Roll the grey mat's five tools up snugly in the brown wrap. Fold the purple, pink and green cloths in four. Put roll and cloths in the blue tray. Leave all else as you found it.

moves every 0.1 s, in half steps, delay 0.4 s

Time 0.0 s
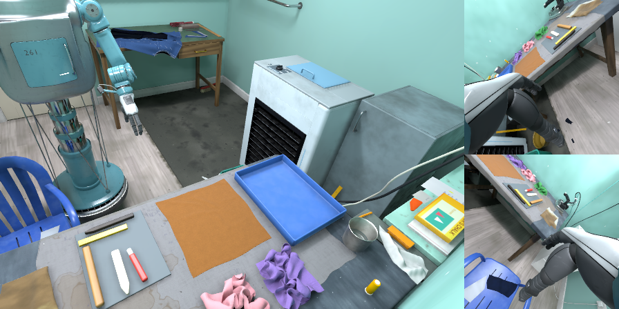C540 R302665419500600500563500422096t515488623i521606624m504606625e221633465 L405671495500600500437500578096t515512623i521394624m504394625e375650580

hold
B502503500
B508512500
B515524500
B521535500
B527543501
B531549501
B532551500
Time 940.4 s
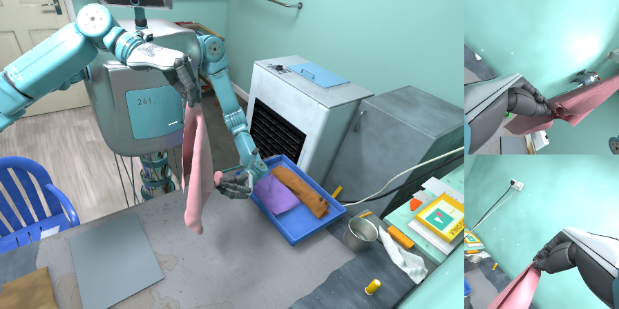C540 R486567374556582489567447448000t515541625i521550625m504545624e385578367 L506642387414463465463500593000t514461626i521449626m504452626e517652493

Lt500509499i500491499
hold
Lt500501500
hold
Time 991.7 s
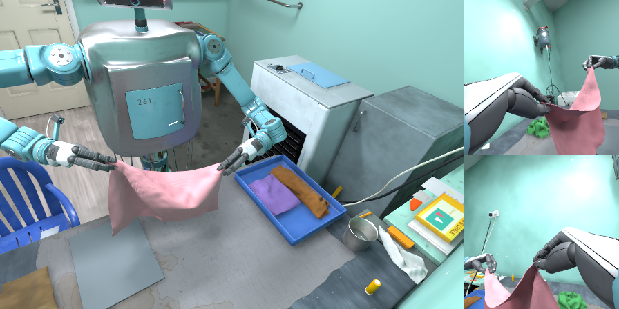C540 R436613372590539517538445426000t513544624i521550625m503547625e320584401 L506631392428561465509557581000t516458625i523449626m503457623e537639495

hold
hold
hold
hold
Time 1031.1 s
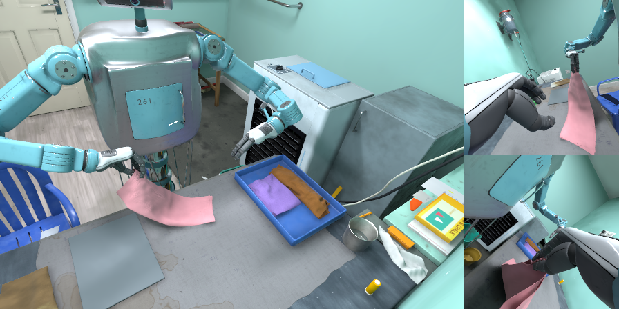C540 R440650402548587513572453551000t513539625i523548625m502548626e335623398 L519640422446584489545539580040t515481624i521426625m504426625e550624513

R516478500493486505500 L502476492505504498500
R506490501
L500498500
hold
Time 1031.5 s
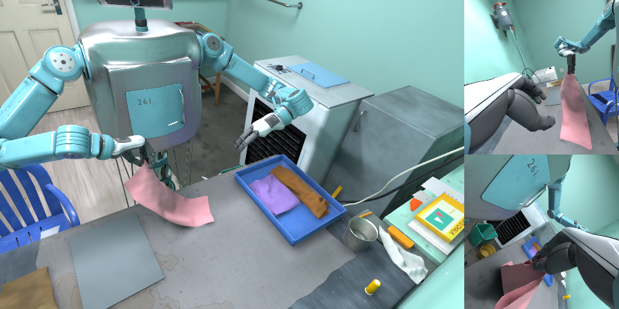C540 R449638401536593510563468571000t513539625i523548625m502548626e353624386 L521627419447585502551530581040t515481624i521426625m504426625e553619502

hold
hold
hold
hold
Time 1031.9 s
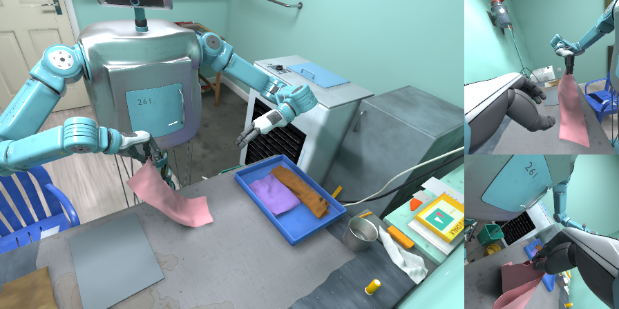C540 R451635401533594509559472576000t513539625i523548625m502548626e358624383 L521624418448585506553527580040t515481624i521426625m504426625e553617498

hold
hold
hold
hold
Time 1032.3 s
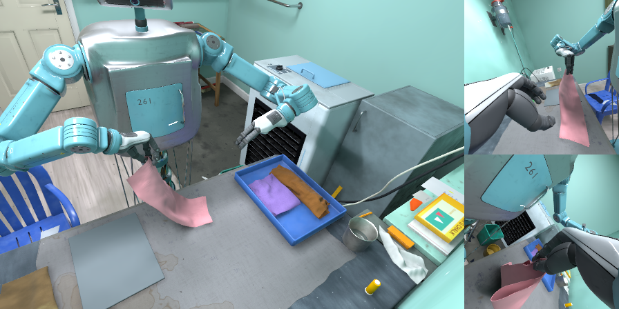C540 R451635401533594509559472575000t513539625i523548625m502548626e358624383 L522624418448585505553527580040t515481624i521426625m504426625e553617498

hold
Re495484493
Re484460484
R500498500e481444478
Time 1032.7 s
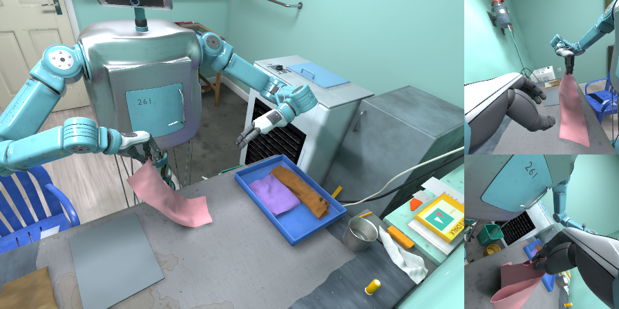C540 R451635401533594509559472575000t513539625i523548625m502548626e358624383 L522624418448585505553527580040t515481624i521426625m504426625e553617498

Re482440479
Re485444482
R500500500e488444484
R500500500500500500500e492446486
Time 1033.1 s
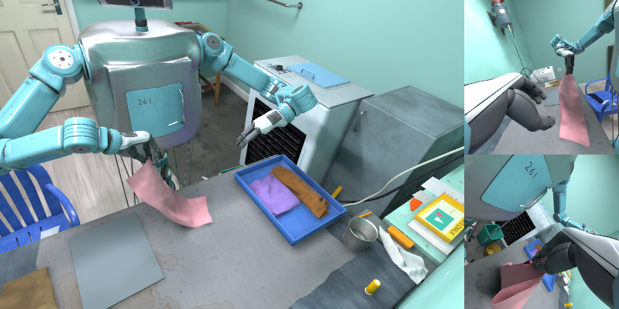C540 R451635401533594509560472575000t513539625i523548625m502548626e357620382 L522624418448585505553527580040t515481624i521426625m504426625e553617498

Re493448487
Re497450489
Re500456491
Re502454492
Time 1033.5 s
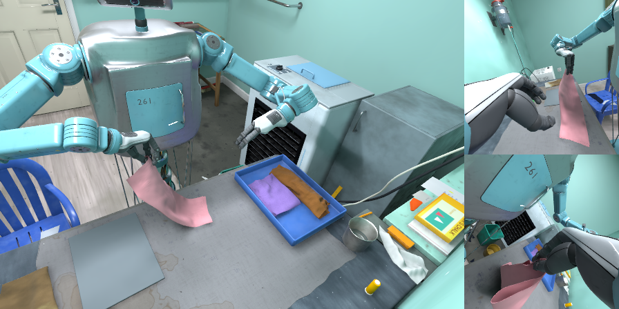C540 R451635401533594509560472575000t513539625i523548625m502548626e353608377 L522624418448585505553527580040t515481624i521426625m504426625e553617498

Re499454493
Re501454494
hold
hold
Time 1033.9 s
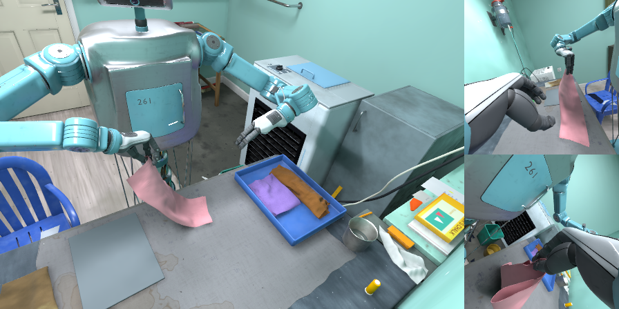C540 R451635401533594508560472575000t513539625i523548625m502548626e352598375 L522624418448585505553527580040t515481624i521426625m504426625e553617498

hold
R500500500499498502500 L500498500
R506496501496492503500 L502492497503502499500
R513488505494486503500 L503486490504502500500
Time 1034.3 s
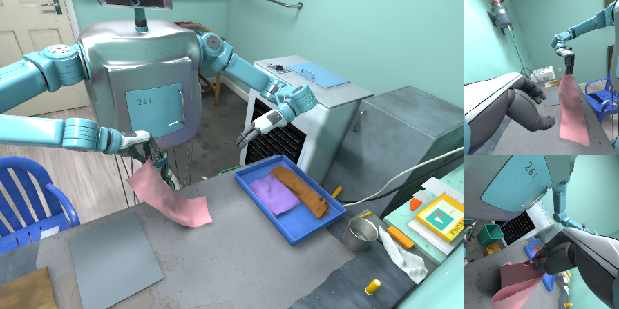C540 R451635401533594508560472575000t513539625i523548625m502548626e352589374 L522624418448585505553527580040t515481624i521426625m504426625e553617498

R519482506491480504500e544480483 L503478486507504499500
R523478508487474507500 L503474483510504499500
R526478510484470507500 L504470481510504499500
R528478511485468506500 L502470480510504499500
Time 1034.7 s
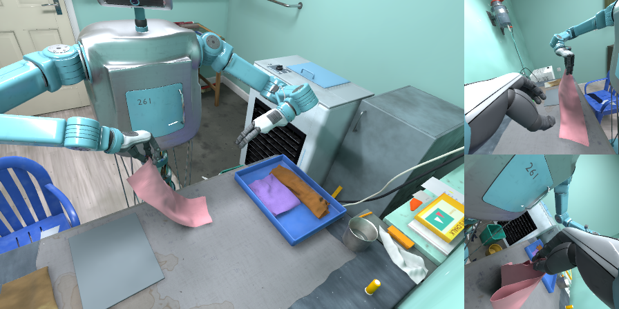C540 R451635401532595508557474578000t513539625i523548625m502548626e354589373 L522622418448585507553526580040t515481624i521426625m504426625e554617498

R527476509485468506500 L501470482510506499500
R527476509485468506500 L501470482510506499500
R526478510486468504500 L498472483507504499500
R525480512486468504500 L497474485507504499500
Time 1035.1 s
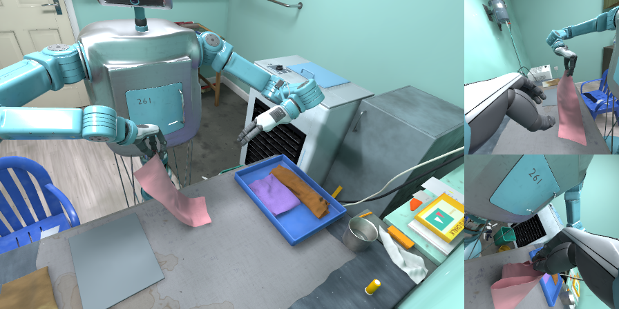C540 R456631402527596505544483588000t513540625i523548625m502548626e365585369 L522618415449585513555522580040t515481624i521426625m504426625e554613490

R524480511485468503500e564474501 L496476486508504498500
R525480509485468503500e560472504 L494478490508504498500
R523480508486468501500e556478506 L493480492506504497500
R524480511486468501500e557480509 L491480492505504498500
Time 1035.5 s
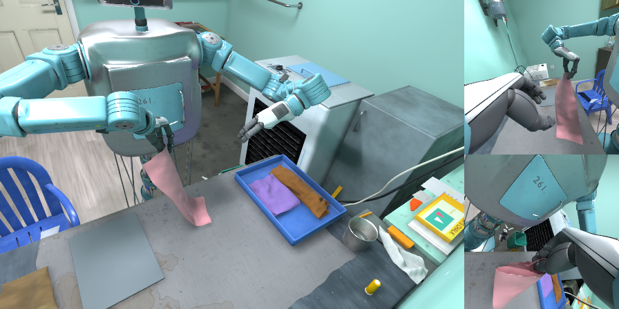C540 R462626404522598501519495598000t513540625i523548625m502549626e379581367 L522611411450584521559515579040t515481624i521426625m504426625e553608481

R522482510486468501500e553476512 L491482492505504498500
R522484510487468499500 L489482491505504498500
R522484510488468500500 L491482492505504498500
R520484509487468499500 L488484493505504498500
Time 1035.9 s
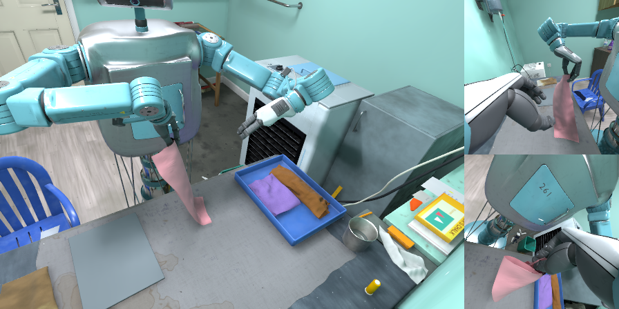C540 R467621406521598495496506600000t513540625i523548625m502549626e392576368 L521606409452583527562510578040t515481624i521426625m504426625e552603475

R520484509487468499500 L489486491504502497500
R520484509488466498500 L487486490504502497500
R520486509488466498500 L487486490505504498500
R518486508488468498500e535480520 L486488492505504498500
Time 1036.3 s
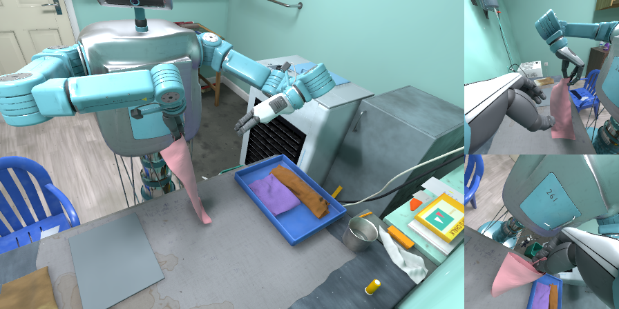C540 R472618408522597491472515595000t512540625i523548625m502549626e403572371 L519602407454583532564506577040t515481624i521426625m504426625e550600471

R518488508489468496500e530478519 L486490492504502497500
R516490509490470497500 L488490493502502497500
R512492507492476498500 L490494494
R510492503495482497500 L492496493
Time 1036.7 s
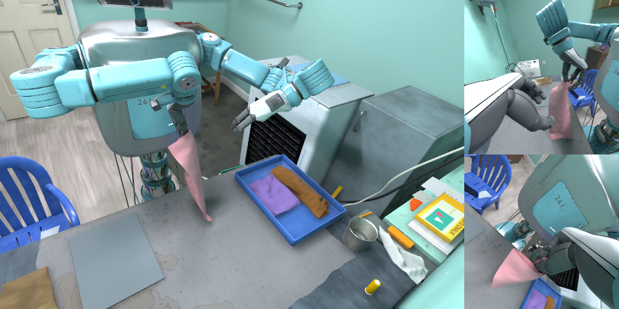C540 R476615410526596488451524584000t512540625i523547625m502549626e412569374 L516599406456582536566502575040t515481624i521426625m504426625e548597466

L496498495502500501500
L498498499
R500500500
hold
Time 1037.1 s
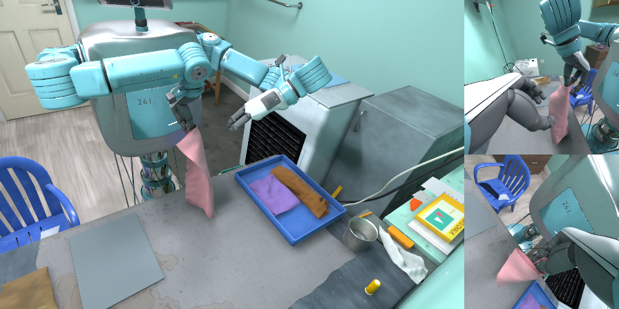C540 R479612411530594488436530571000t512540625i523547625m502549626e418566378 L514598404458582538567500574040t515481624i521426625m504426625e547595464

hold
hold
hold
hold
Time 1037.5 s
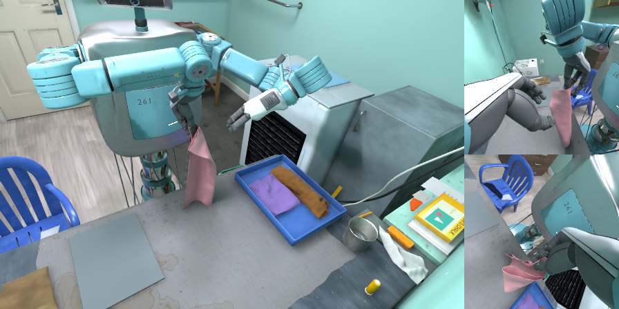C540 R480612411531594488434531569000t512540625i523547625m502549626e419566378 L514597404457582539567500574040t515481624i521426625m504426625e546594463

hold
hold
hold
hold
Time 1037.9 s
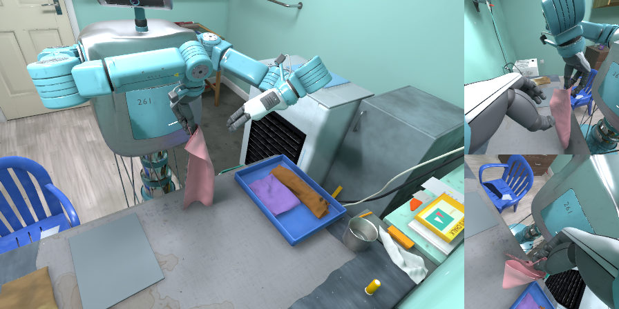C540 R480612411531594488434531569000t512540625i523547625m502549626e419566378 L514597404457582539567500574040t515481624i521426625m504426625e546594463

hold
hold
hold
hold
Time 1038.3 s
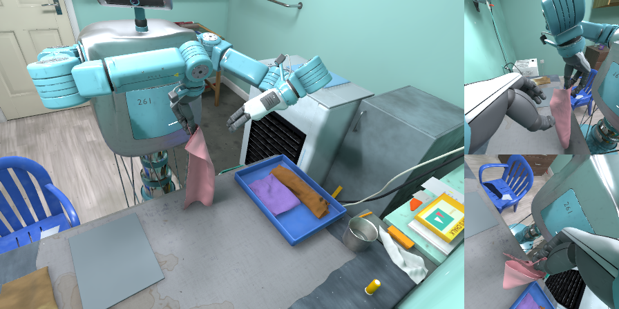C540 R480612411531594488434531569000t512540625i523547625m502549626e419566378 L514597404457582539567500574040t515481624i521426625m504426625e546594463

hold
hold
hold
R499500502496496495500
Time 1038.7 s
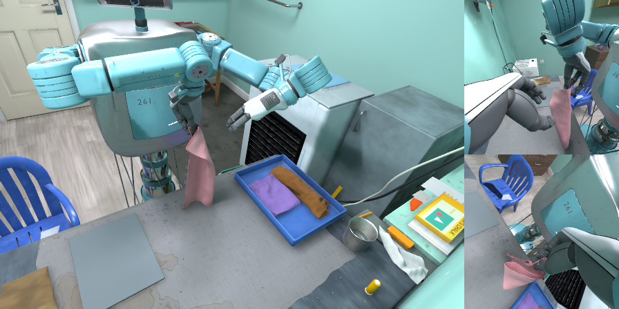C540 R480612411531594488434531569000t512540625i523547625m502549626e419566378 L514597404457582539567500574040t515481624i521426625m504426625e546594463

R499500502492494491500
R497500501487494486500
R497500501485492482500
R496500503483490481500
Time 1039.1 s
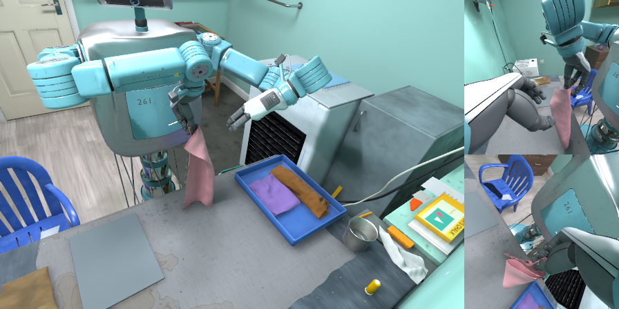C540 R480612411531594487434531569000t512540625i523547625m502549626e419566378 L514597404457582539567500574040t515481624i521426625m504426625e546594463

R496500503483490481500
R497500501483492481500
R497500501483492481500
R499500502486492485500e485484498
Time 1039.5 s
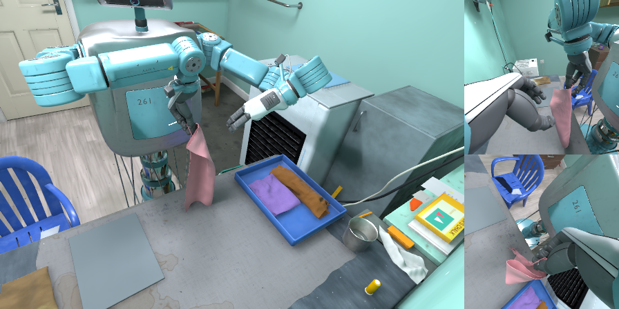C540 R480612411541590482435543563000t512540625i523547625m502549626e416564378 L514597404457582539567500574040t515481624i521426625m504426625e546594463

R499500502490494490500
hold
hold
R500500500501500498500
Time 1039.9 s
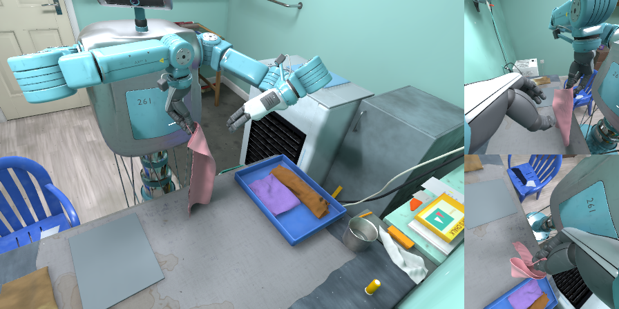C540 R479612411554580474438559552000t512540625i523547625m502550626e413562377 L514597404457582539567500574040t515481624i521426625m504426625e546594463

hold
R500500500500500500500
hold
hold
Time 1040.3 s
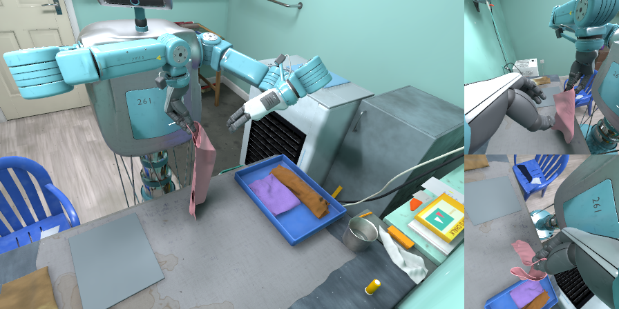C540 R479612412558576472439564547000t512540625i523547625m502550626e411561377 L514597404457582539567500574040t515481624i521426625m504426625e546594463

hold
hold
hold
hold
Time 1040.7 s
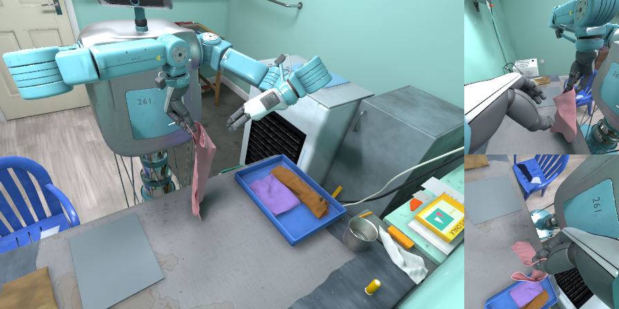C540 R480612412559576472440564547000t512540625i523547625m502550626e411561376 L514597404457582539567500574040t515481624i521426625m504426625e546594463

hold
hold
hold
hold
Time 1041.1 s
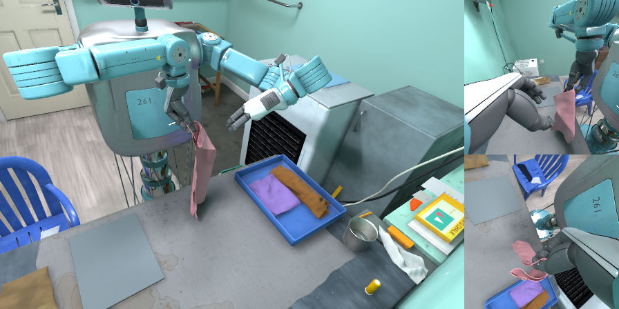C540 R480612412558576472440564547000t512540625i523547625m502550626e411561376 L514597404457582539567500574040t515481624i521426625m504426625e546594463

R499500502500494500500 L499504497504498497500t500503500i500497500m500497500
R499500502498486499500 L496508495506496497500
R499498502499480497500 L491512492512494495500
R502496501499476497500 L490516490515492494500
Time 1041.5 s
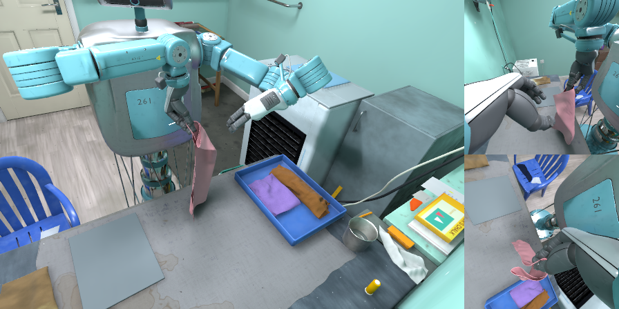C540 R480612412558576472440564547000t512540625i523547625m502550626e411561377 L514597404457582539567500574040t515481624i521426625m504426625e546594463

R502496501499474497500 L491518488517492494500
R501498503499474497500 L491518488517490494500
R501498503499472497500 L490518490516490493500
R503496504499472497500 L490518490515492494500
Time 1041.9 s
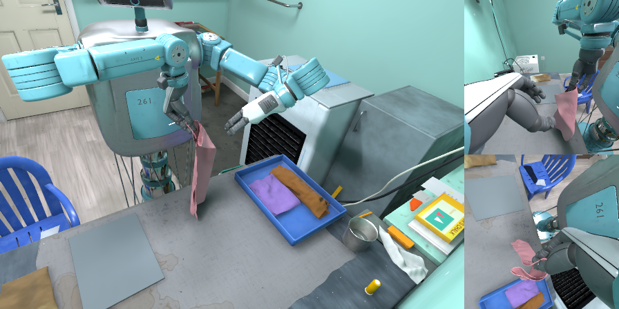C540 R480611412562575478436565540000t512540625i523547625m502550626e411561376 L512599403458580542564493576045t515483624i521423625m504423625e546594462

R503496504499472497500 L490518490516492495500
R503498502499474497500 L490518490517490494500
R502498501499474497500e495504497 L490518490516490493500
R503496504499472497500 L490518490516490493500
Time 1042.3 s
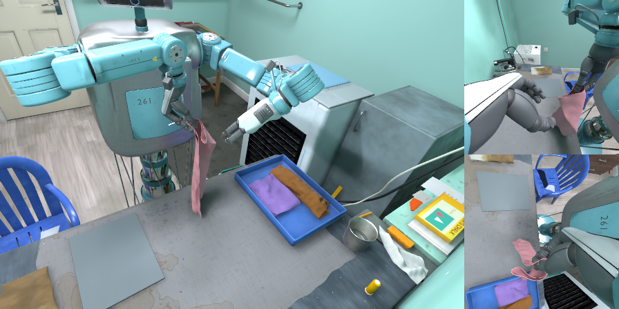C540 R480611413567574490430566526000t512541625i523547625m502550626e410563375 L510603401459577549558481579046t515484624i521423625m504423625e544593459

R503496504499472497500 L490518490516492493500
R503496502499476497500 L492516491515492494500
R502498501499480497500 L493514492512492495500
R502498501499486497500 L494510494509494496500
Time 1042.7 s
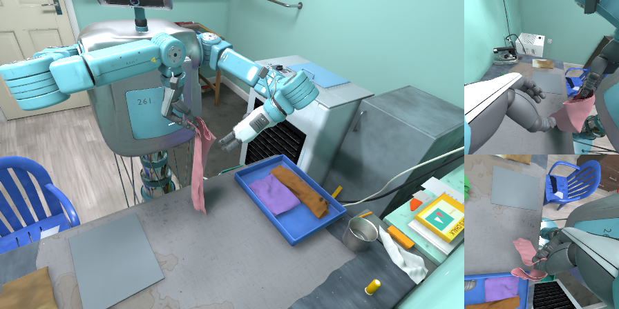C540 R481610414569573503428568512000t512541625i523547625m502550626e409565374 L508607399458572555552469580046t515484624i521423625m504423625e542593457

R500500500500492500500 L497506496
R500500500
hold
hold
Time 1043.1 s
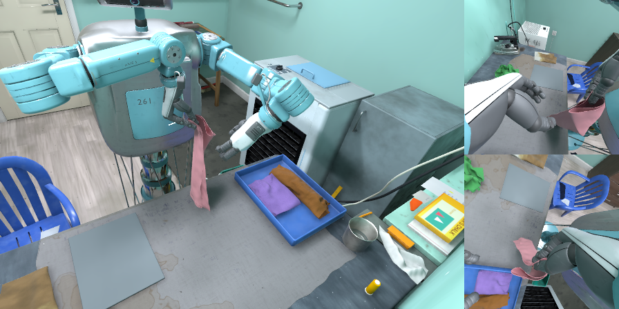C540 R481609415568571515428569499000t512541625i523547625m502550626e409566374 L507610397458568560546459579046t515484624i521423625m504423625e539592454

hold
hold
hold
hold
